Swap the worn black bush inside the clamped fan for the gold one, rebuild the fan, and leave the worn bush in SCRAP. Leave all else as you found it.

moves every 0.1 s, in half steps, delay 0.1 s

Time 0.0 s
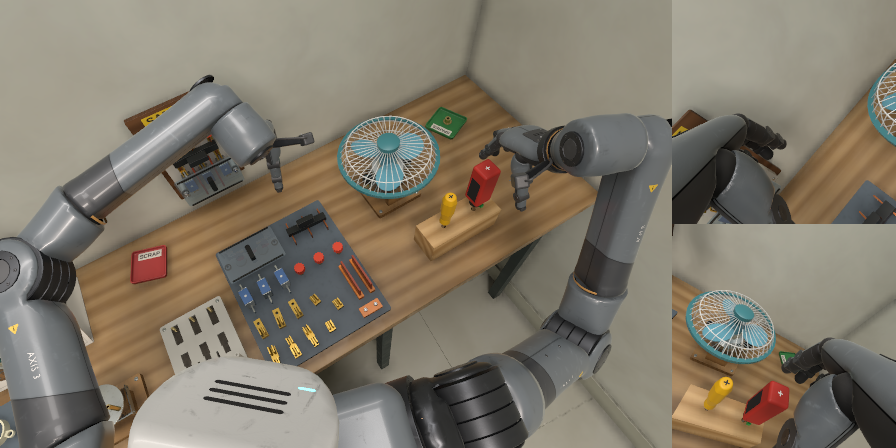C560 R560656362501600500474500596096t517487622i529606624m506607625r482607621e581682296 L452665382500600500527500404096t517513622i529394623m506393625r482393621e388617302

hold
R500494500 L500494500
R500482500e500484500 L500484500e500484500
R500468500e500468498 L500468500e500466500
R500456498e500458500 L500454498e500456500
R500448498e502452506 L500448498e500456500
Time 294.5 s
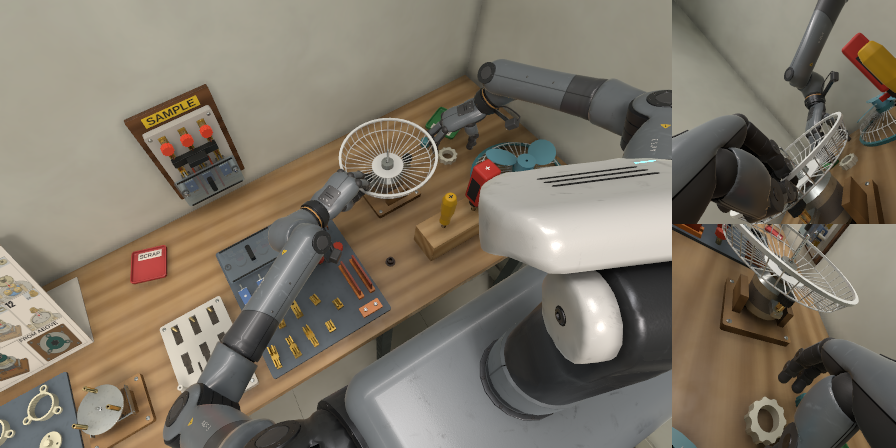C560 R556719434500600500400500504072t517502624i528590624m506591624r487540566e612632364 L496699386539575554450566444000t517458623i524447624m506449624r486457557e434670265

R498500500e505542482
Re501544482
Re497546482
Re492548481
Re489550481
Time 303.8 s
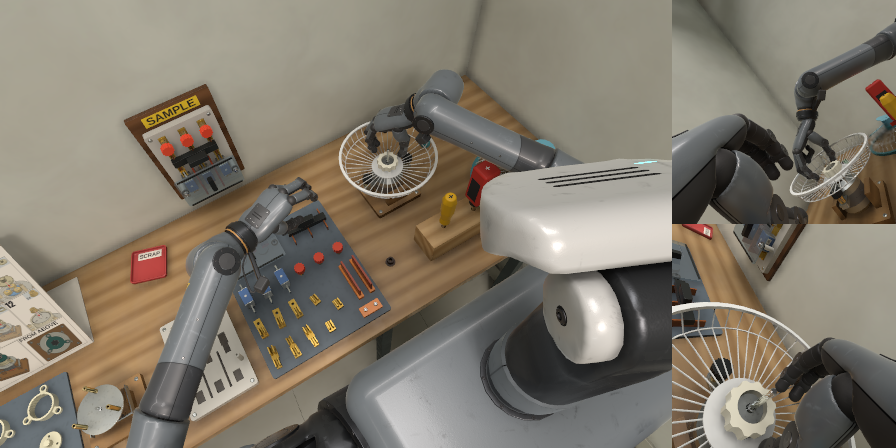C560 R511700418500600500409500542049t516513624i526578625m506579624r487542558e602663353 L466679363543574553454568443039t517482624i526425625m506425624r487460567e422660238

R480500447t503503500r500499505
R476500448t507507501r500499504 L500498498
R489498461t508511501r500499503 L494500496
R512500479t505512500
R531500492t502507500
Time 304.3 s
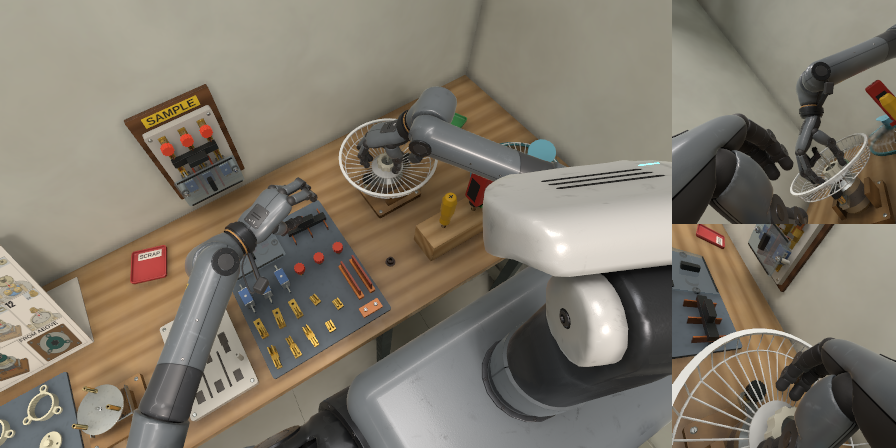C560 R508700406500600500409500542050t518513624i526579625m506580625r487541565e603665349 L466679363542574553454568443039t517482624i526425625m506425624r487460567e422660238

R542502497t499500500
R537500515t498497500 L508498501500500500500
R529502534m500495499 L504498500
R529504544m500490499 L500500502
R534502546i499494500m500490499
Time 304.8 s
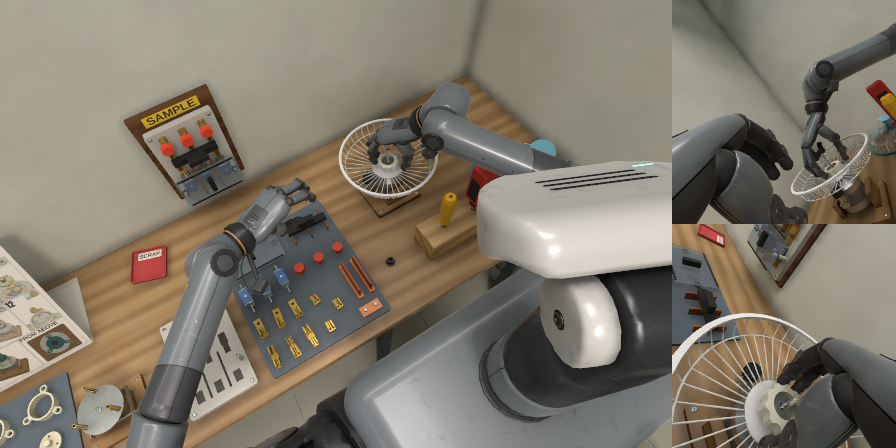C560 R515700410500600500409500541054t517515624i527586625m506584625r487541565e608664348 L465679363543573553454568443039t517482624i526425625m506425624r487460567e422660238

R515502543500502500500i499490500m500494499
R491502535i499488500m500500499 L506498500
R467500519i499492499m500502500
R454500502i500500499m500503501r500500501 L494500496
R462498479i500503500
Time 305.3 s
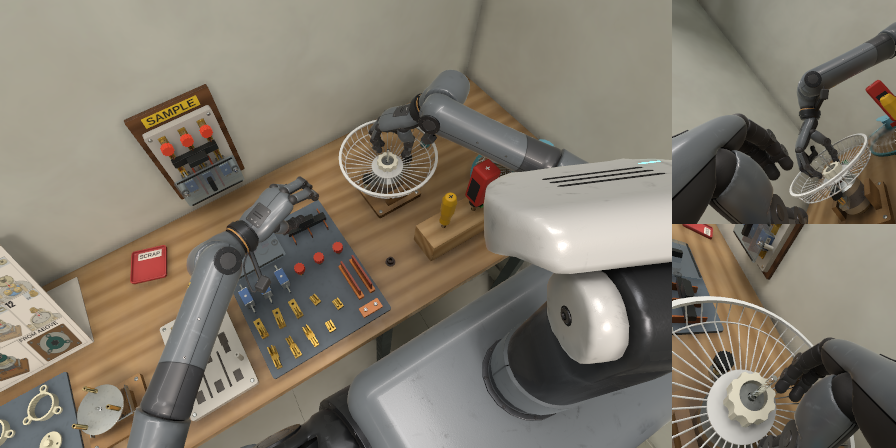C560 R514701418500600500409500542046t517514624i526575624m506578624r487541565e604662352 L467679363543574553454568443039t517482624i526425625m506425624r487460567e422660238

R473498456r500500501
R476498446
R476498448t506507500i500501500
R491498461t507512500
R512500477t505513500 L492502499
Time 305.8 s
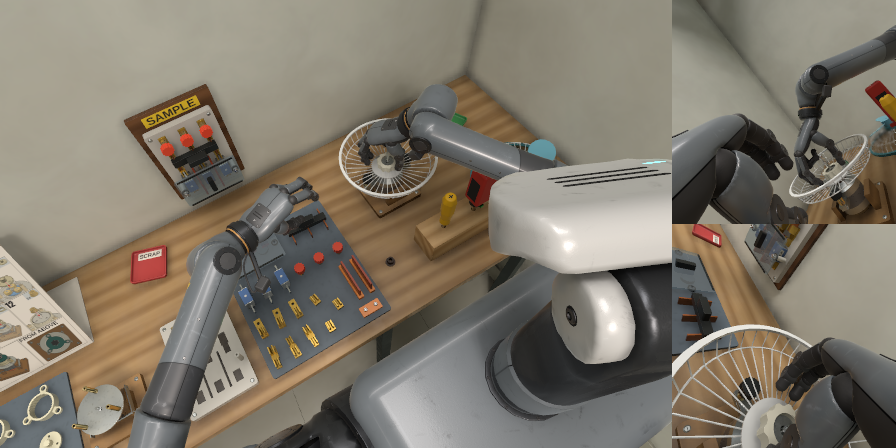C560 R508701408500600500409500542055t516508623i526579624m506579625r487541566e602665350 L467678363543574553454568443039t517482624i526425625m506425624r487460567e422660238

R533500491t503509500
R544502499t500501500r500499500 L504500502
R537500515t498497500 L508498501
R531502534
R529504544m500490498
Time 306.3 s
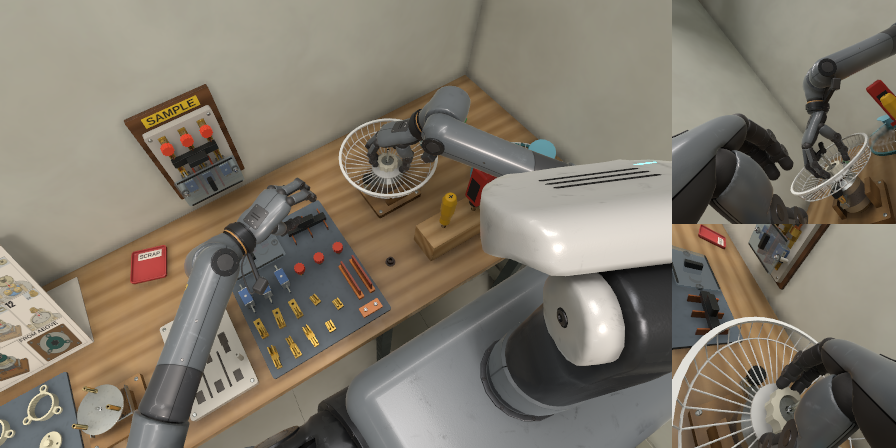C560 R514700408499600500409499541053t518516623i527584625m506587626r487540566e608664347 L466679363542573553454568443039t517482624i526425625m506425624r487460567e422660237

R532502546i499493500m500490498 L502500502
R515502541i499490500 L506500502
R491502535i499489500m500500501
R465500521i499492500m500502501
R452500502i500499500 L494500498
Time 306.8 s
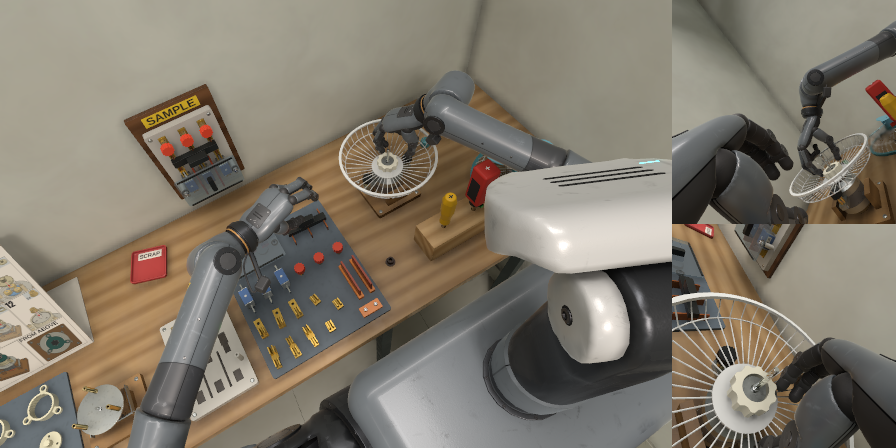C560 R517701419500600500409500542047t517515623i526577624m506578624r487540566e606662351 L467679363543574553454568443039t517482624i526425625m506425624r487460567e422660238

R462500477i500503500
R475498456m500501500
R478498446 L502498498
R474498446t507506501 L500498496
R489498461t508511501
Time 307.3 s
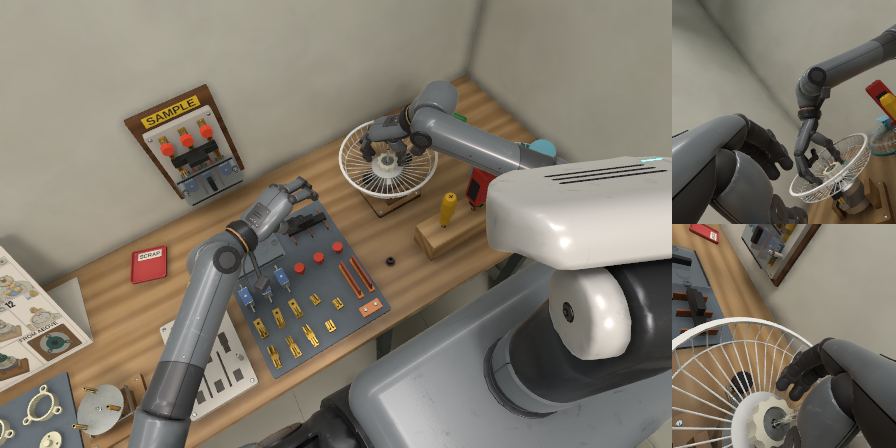C560 R509701410500600500409500542058t513505623i526579624m506579625r487540566e603664351 L467679363543574553453568443039t517482624i526425625m506425624r487460567e422660238

R514500479t505512500
R533502491t502509500
R544502499t499501500
R537500515t498498500 L506498500
R529500534t498497500 L504498500
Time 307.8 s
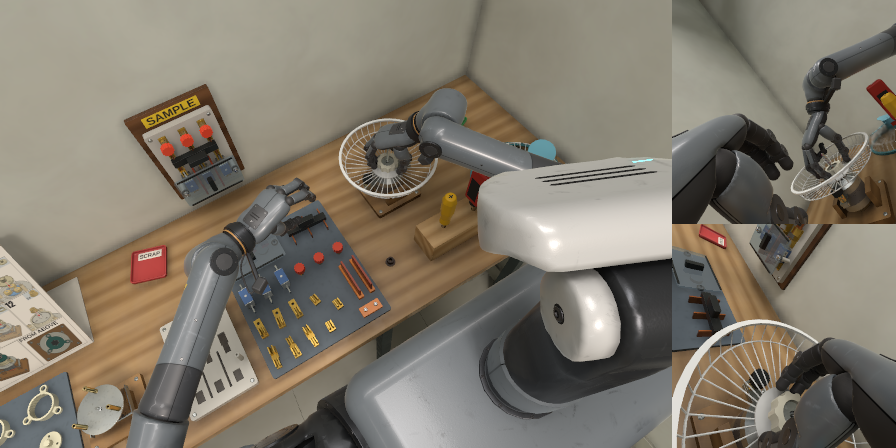C560 R513701406499600500409499541050t519517624i527580624m506587625r487540566e608664347 L466679363542574553454568443039t517482624i526425625m506425624r487460567e422660237

R529502544m500490499
R532502546i499493500m500490498
R515502541i499490500 L506500502
R490502533t500499500i499489500m500501500
R465500519i499492500
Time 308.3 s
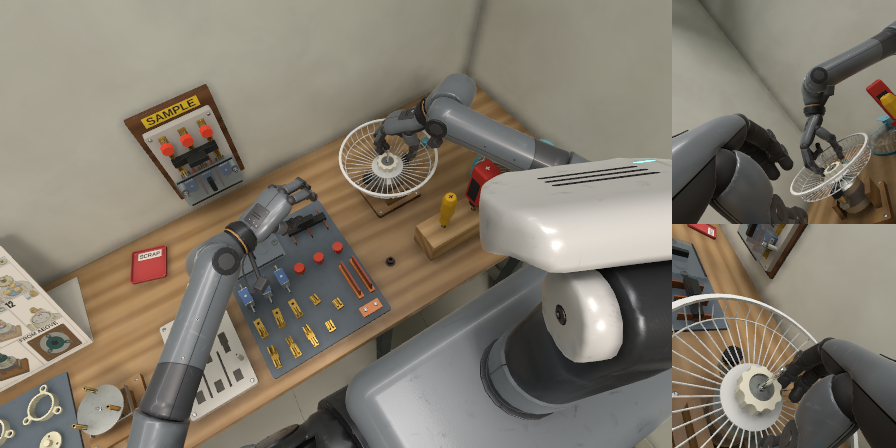C560 R517701418500600500409500542046t517515624i526578625m506577624r487540566e606662351 L467679363543574553454568443039t517482624i526425625m506425624r487460567e422660238

R454498504i500499500 L494500498
R462498479i500503500
R475498456 L498500498
R476500446
R472498448t506507500
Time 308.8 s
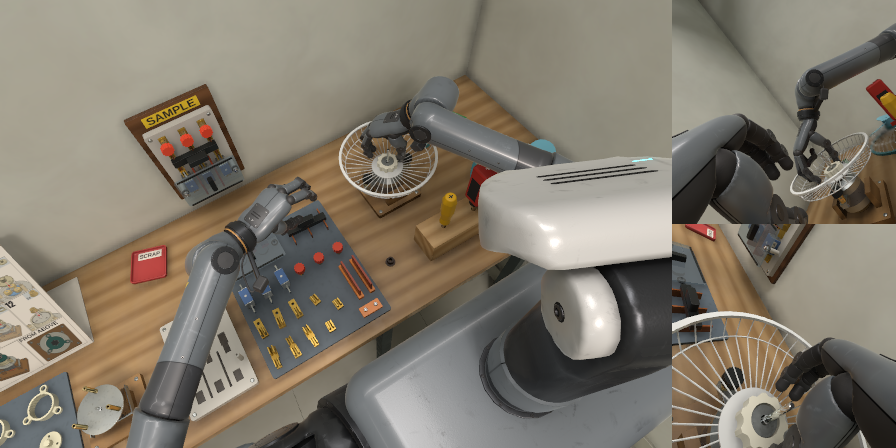C560 R510701413500600500409500542056t511506623i526579625m506579624r487540566e602663352 L466679364543574553454568443039t517482624i526425625m506425624r487460567e422660238

R475498468t507512500 L496500496
Rt505513500
Rt503513500
Rt501512500
R504500504t499511499 L504500504
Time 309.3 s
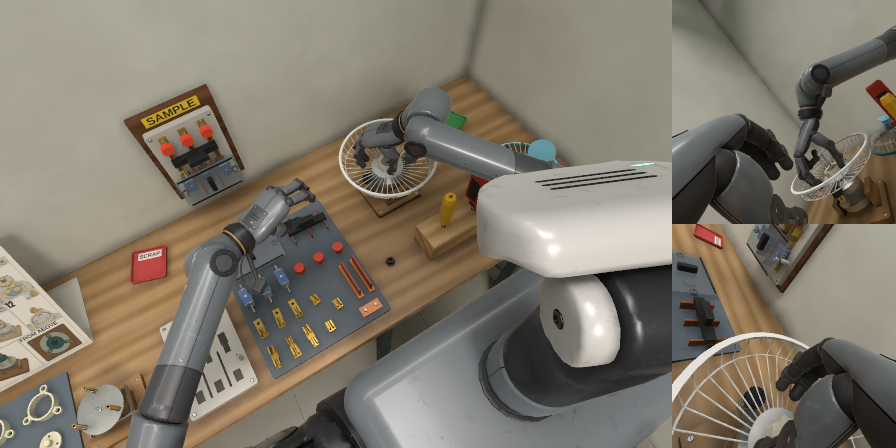C560 R506701407500600500409500542051t521512624i526579625m506579624r487540566e602665350 L466679363543573553454568443039t517482624i526425625m506425624r487460567e422660237

Rt497510499
R504500502t496508499
R518500497t495507499
R532500494t495506499
R540500495t495502500
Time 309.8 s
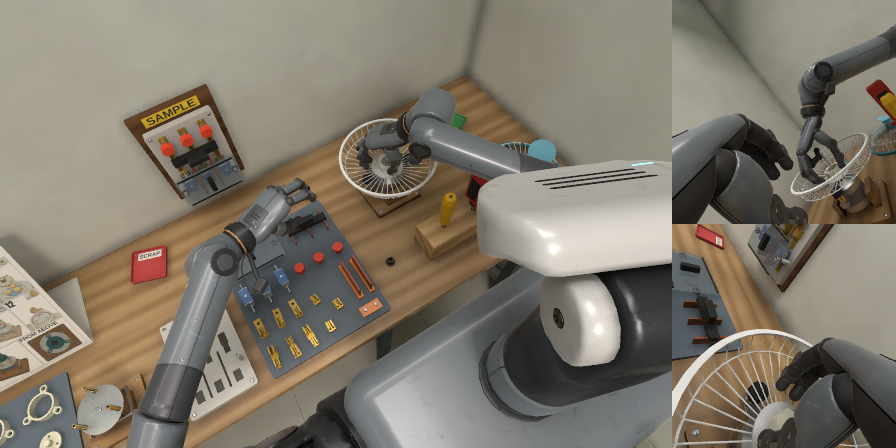C560 R509701406500600500409500542042t519521623i526579625m506579624r487541567e605665348 L466679363543573553454568443039t517482624i526425625m506425624r487460567e422660238

R540500503t495500500
R532500522t499495501
R529502538t501494500m500492499
R532504546t502494500m500489499
R527502544i499492500m500490499 L506498502
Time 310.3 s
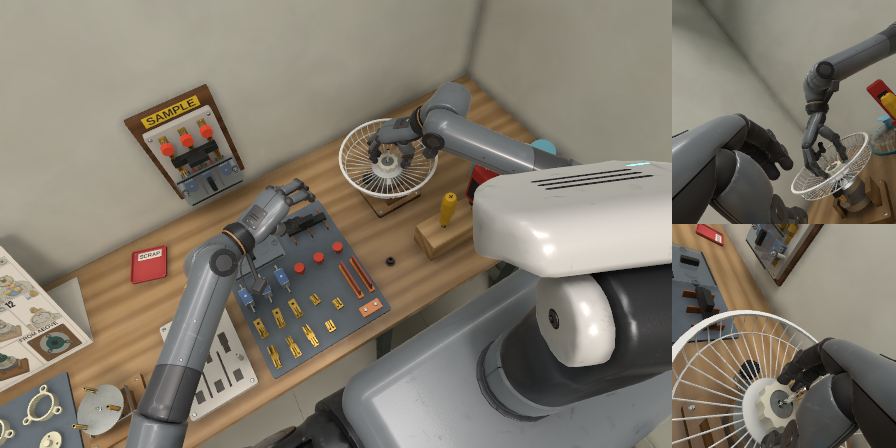C560 R515701411499600500409499541052t516517623i527587625m506583625r487540566e609663348 L465679363543573553454568443039t517482624i526425625m506425624r487460567e422660238

R507502538i499489500m500496499
R482502529i499489500m500501500
R459500515i500495500m500503501 L496500498
R456498497i500501500m500503501
R468498470i500503500
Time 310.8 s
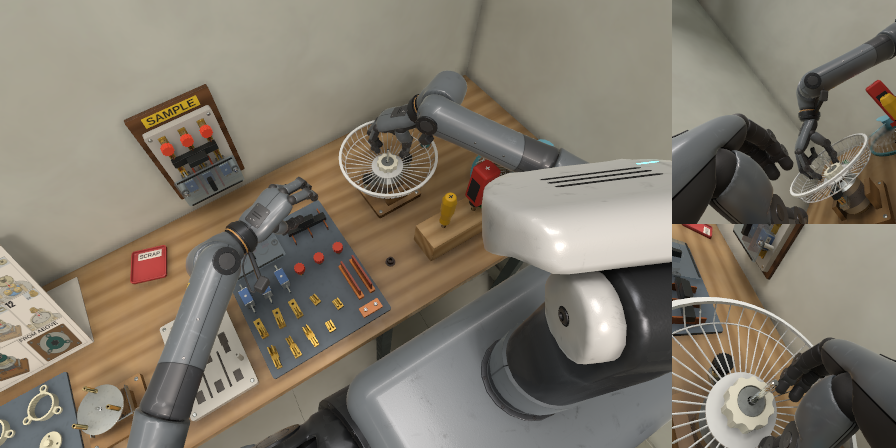C560 R513701418500600500409500542046t517514623i526576625m506578625r487540566e603662352 L466679363543574553454568443039t517482624i526425625m506425624r487460567e422660238

R478500452i500503500 L502500498
R476500444
R478498450t507508501 L498498496
R495498466t507512501
R521502482t504511501
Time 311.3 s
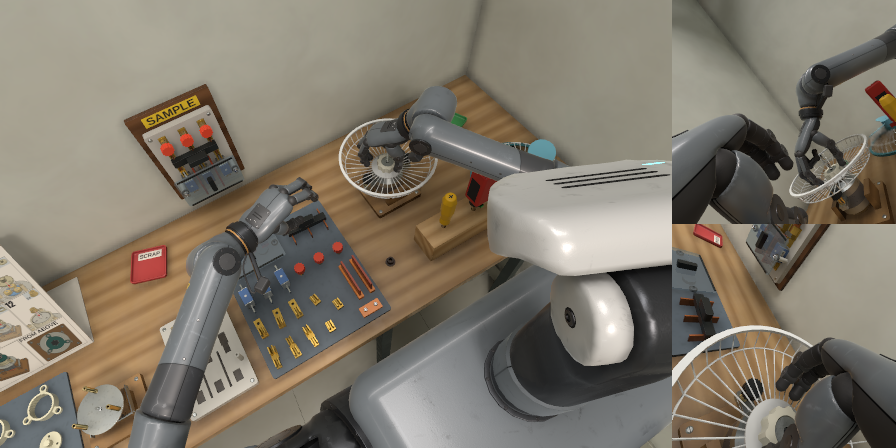C560 R508701407500600500409500542054t516509623i526579625m506580625r487540566e603665350 L466678363543574553454568443039t517482624i526425625m506425624r487460567e422660238

R538502495
R544502503t499500500 L506498502
R534498519t498497500 L506498500
R527502538m500493499 L502500500
R532502546m500489498
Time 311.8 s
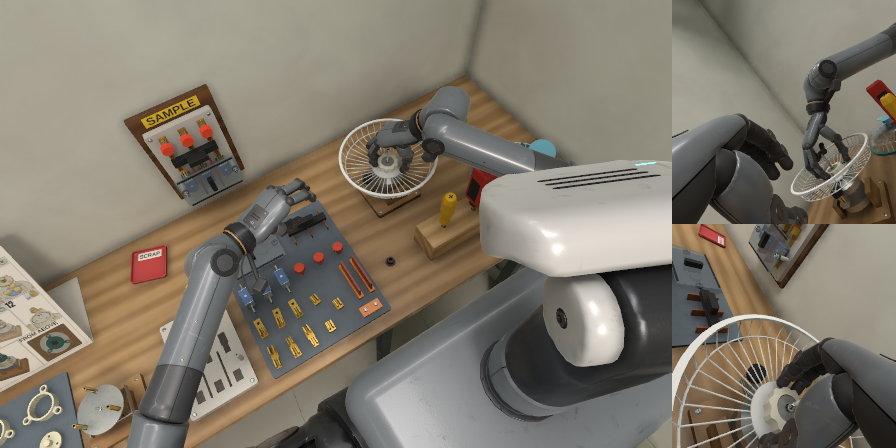C560 R514701408499600500409499541054t518515624i527585625m506587626r487540566e609663348 L466679363542573553454568443039t517482624i526425625m506425624r487460567e422660237

R529502544i499492500m500491498 L504500504
R507502540i499489500m500497500
R482500529i499489500m500501501
R461500515i500495500m500502501 L498500498
R456500495i500501500m500502500 L494500496
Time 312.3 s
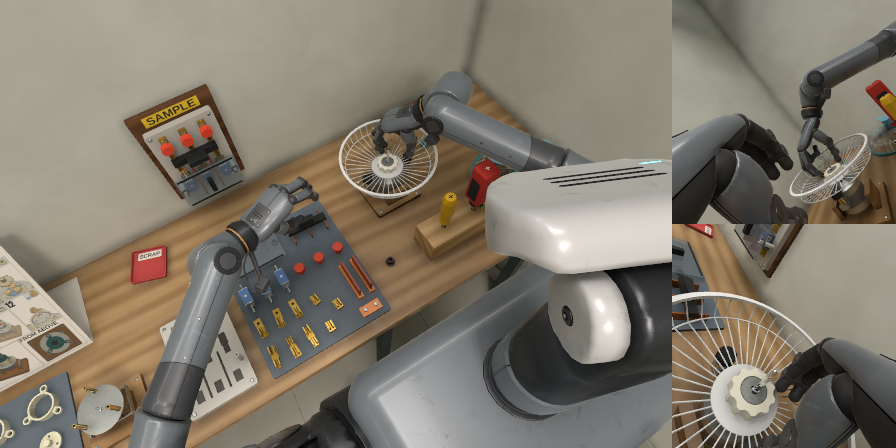C560 R516701419500600500409500542046t517514624i526576625m506578625r487540566e606661352 L467679364543574553454568443039t517482624i526425625m506425624r487460567e422660238

R464500469i500503500
R476500452i500503500m500502500
R476500446t504503500
R478498454t507508500
R495498466t507512500 L494502498
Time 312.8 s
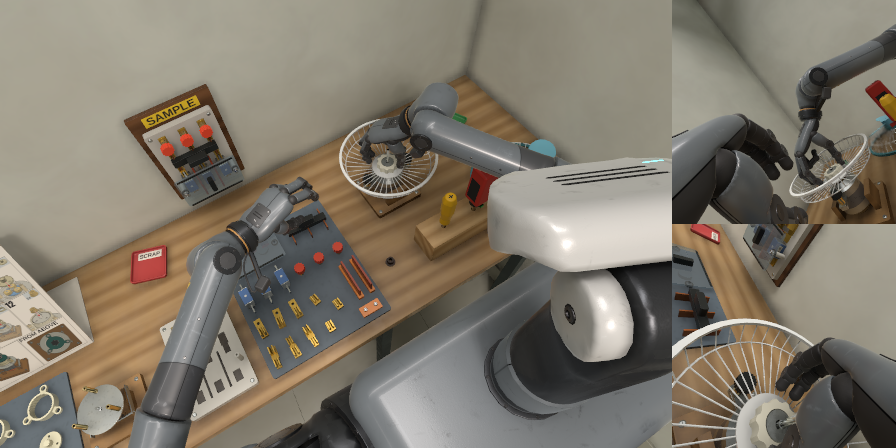C560 R509701410500600500409500542057t514506624i526579625m506580624r487540566e603664351 L467678363543574553453568443039t517482624i526425625m506425624r487460567e422660238

R519500481t504512499
R538502493t501505500
R544502503t499499500 L506498502
R534498521t498497500
R529500540t498497500m500492499
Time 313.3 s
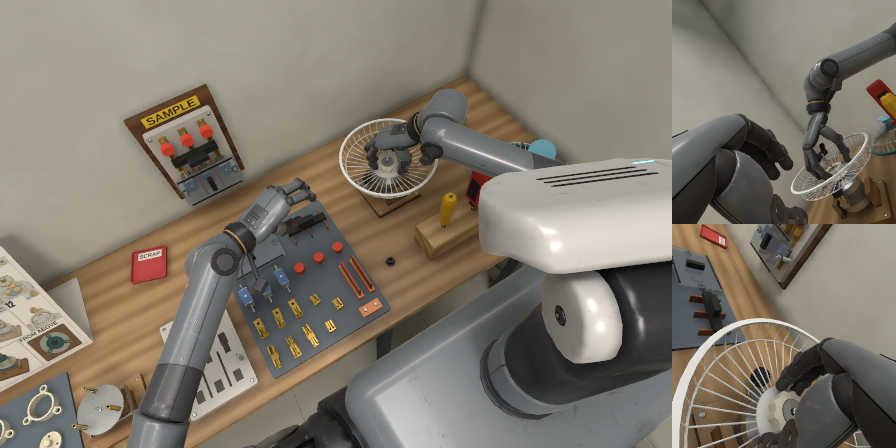C560 R514701406499600500409499541051t518516623i527580625m506588625r487540566e609664347 L466679363542573553454568443039t517482624i526425625m506425624r487460567e422660237

R532502550m500489499 L502500502
R530504548m500489499 L506500504
R509502541i499490499m500495499
R482500531i499490499m500501500
R461500515i500495500 L498500498
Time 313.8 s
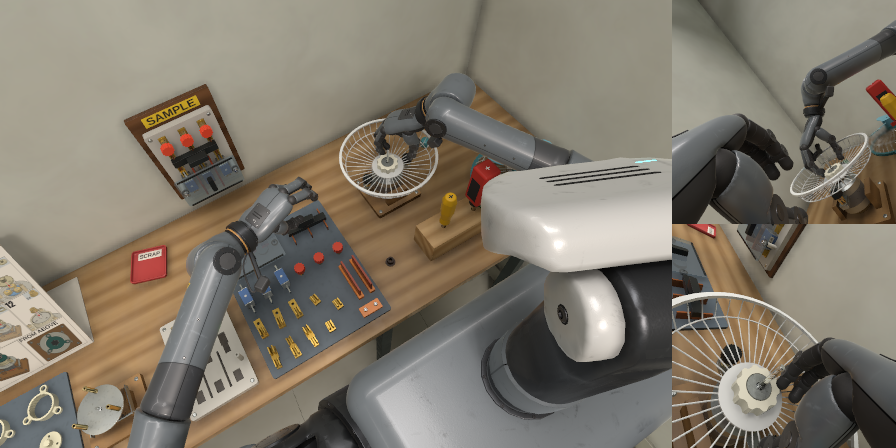C560 R518701418500600500409500542047t517514623i527579624m506576624r487540566e608661351 L467679363542574553454568443039t517482624i526425625m506425624r487460567e422660238

R454500496i500501500 L492500499
R464500469i500502501m500503501 L494500498
R485500455i500502500m500503501 L500500498
R505500458i500501500
R512500467498492500500t510503501
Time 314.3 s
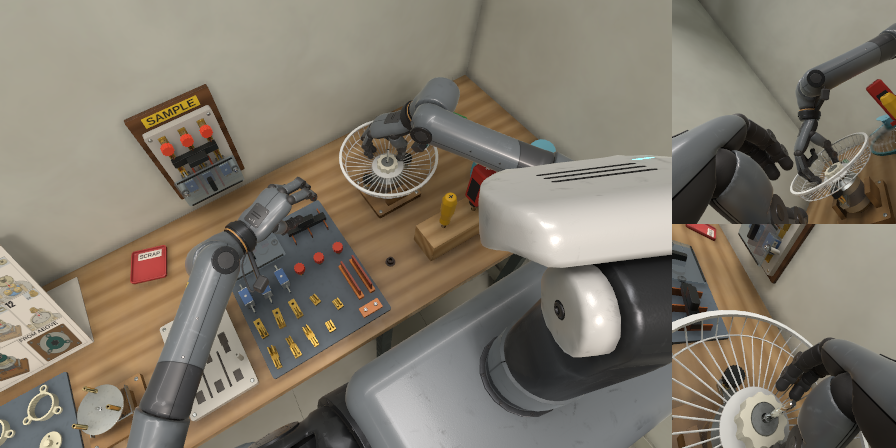C560 R511702413500600500409500542053t510510623i526579625m506580625r487540566e603663352 L466679364543574552454568443039t517482624i526425625m506425624r487460567e422660238

R505498486500472500500t508505501
R500498498500454500500t503503500
R502500504500448500500t500501500
R504500504500456500500t498502500m500499500 L502500504
R502498502498478502500t497502500
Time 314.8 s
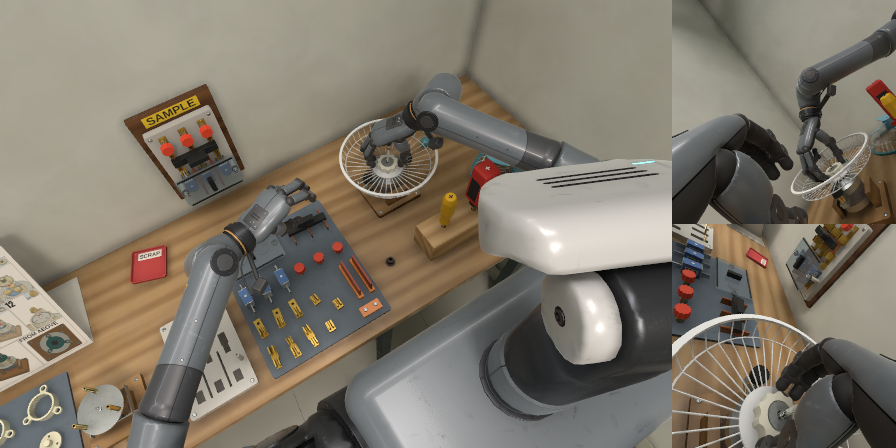C560 R512702410500600500400500509050t519513624i526579624m506580625r487540566e605659354 L466679363543574553454568443039t517482624i526425625m506425624r487460567e422660237

hold
R500500498500500500500 L500500498
Rt499502500
Rt500501500i500496501m500495500
R500502500t501500500i500495500m500494500
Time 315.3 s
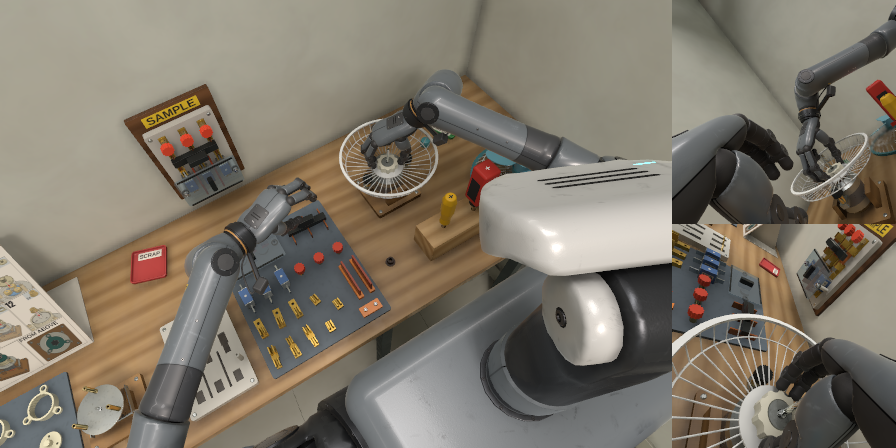C560 R512702410499600500400499503049t516514624i526579624m506579625r487540566e604658356 L466679363543573553454568443039t517482624i526425625m506425624r487460567e422660238

R500502500500500498500m500494500
Rt500502500m500499500
Rt501513498i500494499m500495498r500500499
Rt501523496i499490498m500491497r500500497
Rt502527494i499487498m500488496
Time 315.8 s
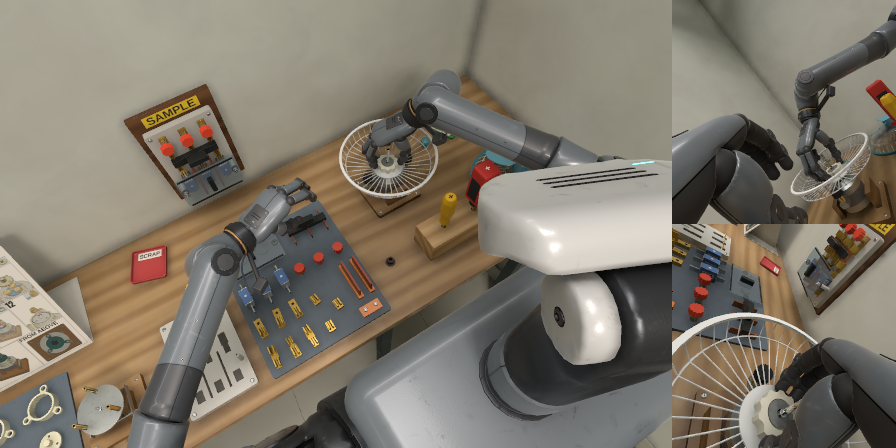C560 R512702410500600500400500503043t517515624i526575624m506574625r487540566e603658356 L466679363543573553454568443039t517482624i526425625m506425624r487460567e422660238

R500500498500504500500r500500497
R500498498500514500500t503526494i499485497m500486496r500500497
R500498500500522500500
R500498500502526500500r500500497
R500498500502528500500
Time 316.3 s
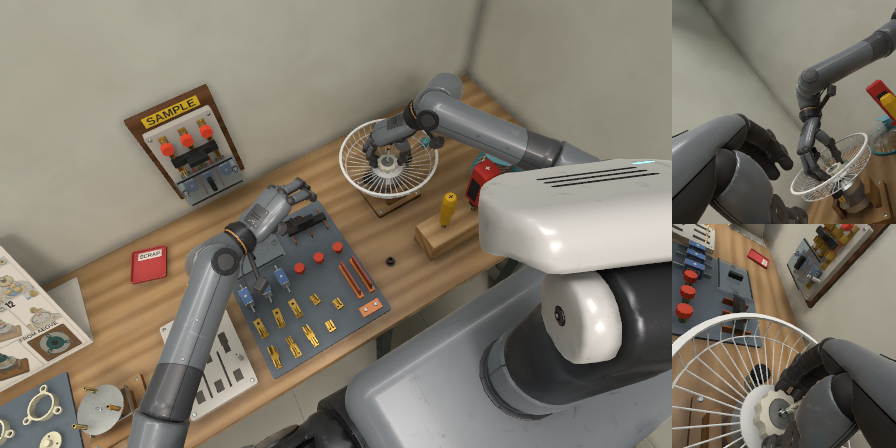C560 R512702410500600500401500515041t514516623i526574624m506574624r487540561e605659354 L466679363543573553454568443039t517482624i526425625m506425624r487460567e422660238

R500498502500528500500t506527494r500501497
R500498502500524500500
R500498502500518500500t509527494r500501498
R500498502500514500500
R500500500500500500500
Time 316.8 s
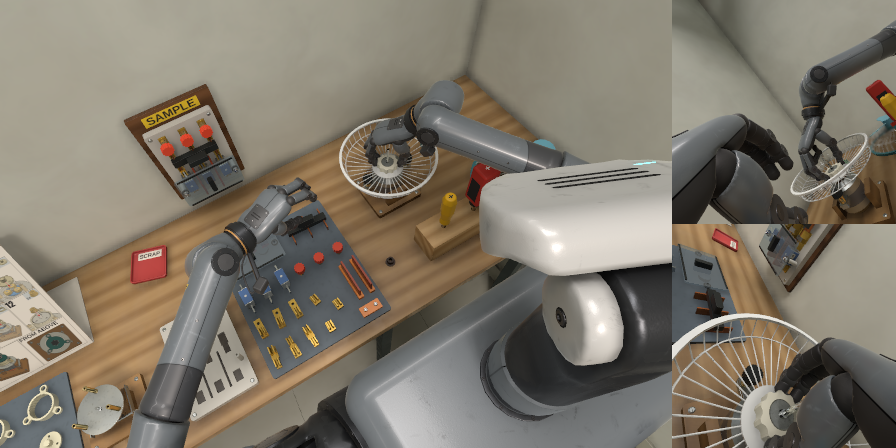C560 R512702410500600500406500534041t512516623i526573624m506574625r487541557e606661351 L466679363543573553454568443039t517482624i526425625m506425624r487460567e422660238

Rt510527494r500501499
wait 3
Rt510526494i499487497m500487496r500501500 Lt500499500
Rt505513498i499494499m500494498 Li500501500m500501500
R500502498t499500500i500501500m500500501r500499500
Rt500499500m500501500r500499500
R500498498t501499500i500502500m500502500
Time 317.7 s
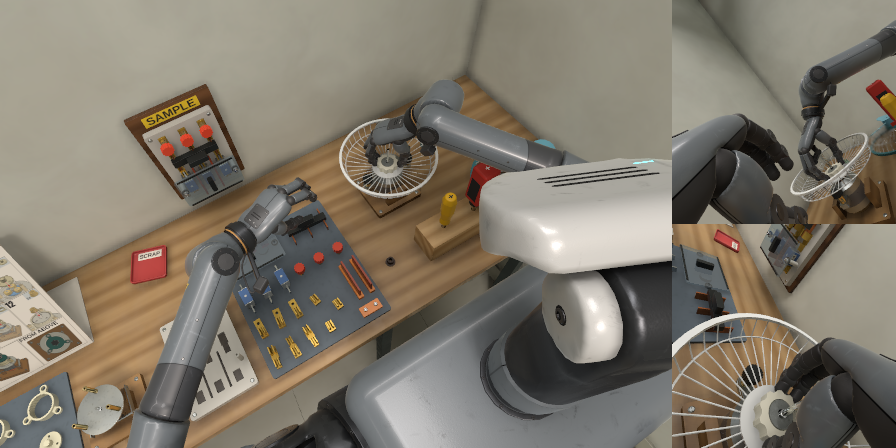C560 R512702410500600500405500532043t513515623i526574624m506574625r486543556e606661352 L466679363543574553454568443038t517481624i526426625m506426624r487460567e422660238

R502482500t501499500i500502500m500502499 L508496499496496500500
R502462500t501497500i500503500m500503500 L518494499494492500500
R500452500t502493500i501508500m500509500r500499504 L528502494492486501500
R500452500t503490500i501512500m500512500r500499505 L537516491488482501500e507508491
R500452500t502493500r500500507 L546524493486480501500e555568486
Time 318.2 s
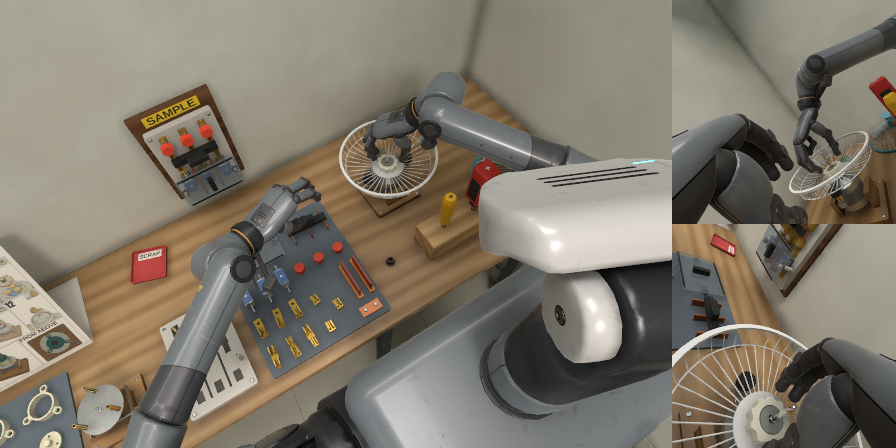C560 R512695410500600500406500533052t514511623i526579625m506579625r487542557e607659353 L469679363539576552457565437038t517481624i526426625m506426624r487460567e419656237

R502456500500502500500t502497500r500499506 L546530495484476501500e593604485
R516464501500504500500r500499505 L542532495484472501500
R536474503500506500500 L538532495482470503500
R562488503500510502500 L536532497480470504500
R585502504500516502500 L536530497482472503500
